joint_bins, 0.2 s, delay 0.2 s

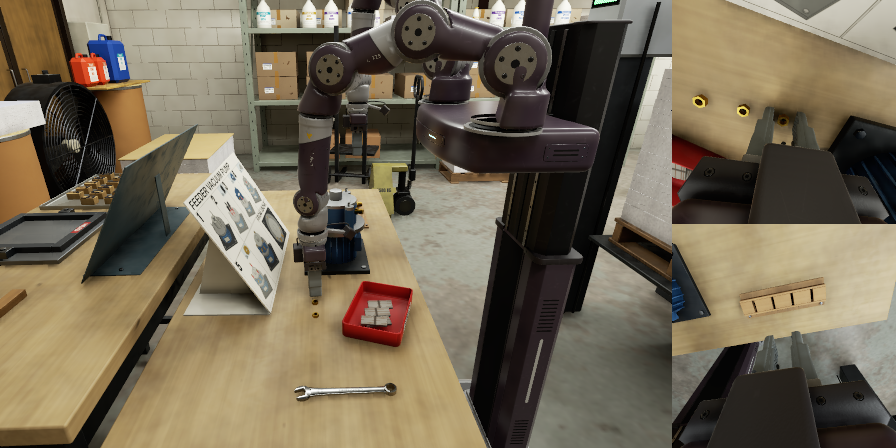R joints 46 38 9 127 3 5 -49, 272 -405 230, 1 0 -100, 1 -100 0, 20. L joints -19 73 26 76 -2 6 26, 404 74 13, -1 1 -100, 10 -100 -1, 26. Torso joints 890. Base. Camera 373 894 534, -2 -92 -40, -100 3 -1

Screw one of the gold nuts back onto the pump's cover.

128 128 128 128 128 128 128 55 128 128 128 128 128 128 128 0 128 128 128 128
